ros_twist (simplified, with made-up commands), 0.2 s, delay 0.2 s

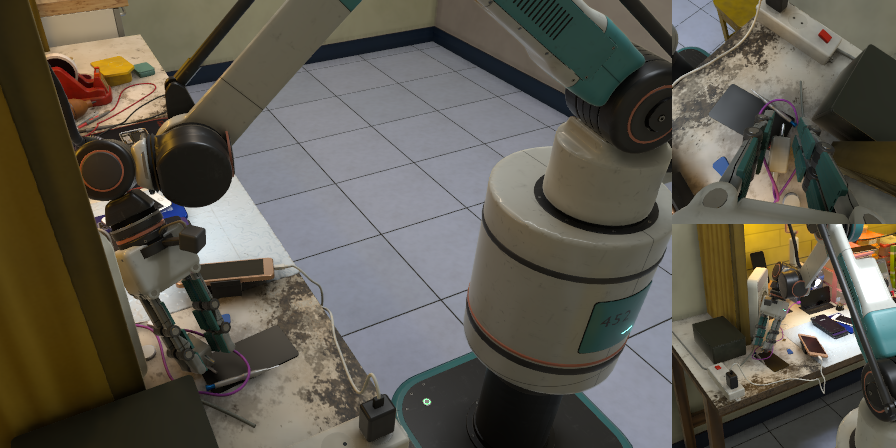R 7 -637 50, 49 21 -85, 40 -92 1, 34. Camera 542 -708 629, -72 35 -60, 44 90 0

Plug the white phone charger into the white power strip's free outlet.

twist: {linear: {x: 0.000, y: 0.000, z: 0.002}, angular: {x: 0.00, y: 0.00, z: 0.00}}
gripper: {position: 0.000}
